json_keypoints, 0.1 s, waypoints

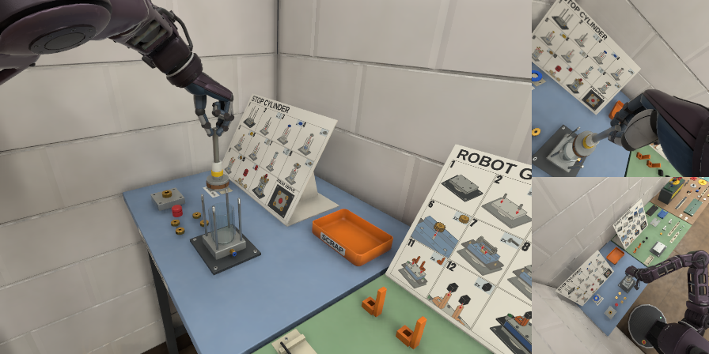R 502 -128 1143, 0 0 -100, 100 3 0, 4, tips 13 29 104, 20 46 105, 5 44 105, -8 35 47, -18 35 43. Base. Camera 279 -690 1328, 47 77 -44, 85 -52 -1
{"arm": {"points": [502.4, -127.4, 1263.4, 490.5, -127.9, 1143.5, 514.0, -127.3, 1143.4], "thumb": [13.1, 28.8, 104.5], "index": [19.6, 46.4, 105.3], "middle": [4.8, 43.5, 104.8], "ring": [-8.4, 35.5, 47.3], "little": [-18.2, 34.6, 43.2]}, "base": [0.0, 0.0, 0.000]}

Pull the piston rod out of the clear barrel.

{"arm": {"points": [502.0, -127.3, 1263.7, 492.1, -127.8, 1143.7, 512.1, -127.1, 1143.7], "thumb": [14.1, 41.0, 100.5], "index": [18.8, 39.1, 102.6], "middle": [5.2, 38.1, 102.2], "ring": [-8.4, 34.3, 48.6], "little": [-17.5, 33.8, 43.9]}, "base": [0.4, -0.2, 0.001]}
